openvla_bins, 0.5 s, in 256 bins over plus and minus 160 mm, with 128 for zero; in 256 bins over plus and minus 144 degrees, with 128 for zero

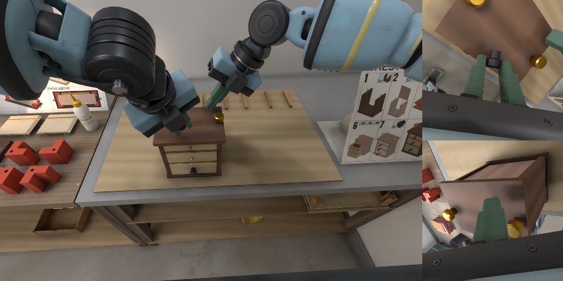R 1 -94 486, -53 56 64, 85 31 43, 0. L -63 -30 412, 17 31 94, 82 -58 4, 19. Base. Head -3 50. Camera 518, 0 -64 -77

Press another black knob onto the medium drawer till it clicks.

128 128 128 128 128 128 0 140 191 143 137 126 151 30 128 128 128 128 128
